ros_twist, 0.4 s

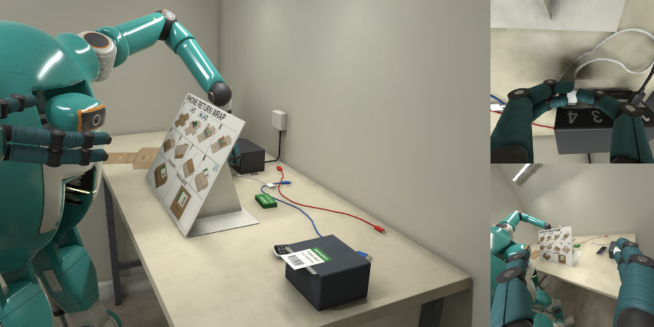R 364 -309 361, 26 96 -9, 92 -28 -27, 126, tips 0 -75 146, 12 74 147, -12 74 147. L 311 512 35, 9 15 -99, -65 75 5, 6, tips 0 14 130, 12 -6 130, -12 -13 131. Base. Camera 753 -762 497, -28 90 -32, 95 30 1

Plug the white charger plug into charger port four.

right_twist: {linear: {x: 0.000, y: 0.000, z: 0.000}, angular: {x: 0.00, y: 0.00, z: 0.00}}
right_gripper: {position: 0.126}
right_thumb: {thumb_x: 0.000, thumb_y: 0.000, thumb_z: 0.000}
right_index: {index_x: 0.000, index_y: 0.000, index_z: 0.000}
right_middle: {middle_x: 0.000, middle_y: 0.000, middle_z: 0.000}
left_twist: {linear: {x: 0.005, y: 0.004, z: 0.000}, angular: {x: 0.01, y: 0.04, z: 0.00}}
left_gripper: {position: 0.000}
left_thumb: {thumb_x: 0.000, thumb_y: 0.000, thumb_z: 0.000}
left_index: {index_x: 0.000, index_y: 0.000, index_z: 0.000}
left_middle: {middle_x: 0.000, middle_y: 0.000, middle_z: 0.000}
cmd_vel: {linear: {x: 0.000, y: 0.000}, angular: {z: 0.000}}
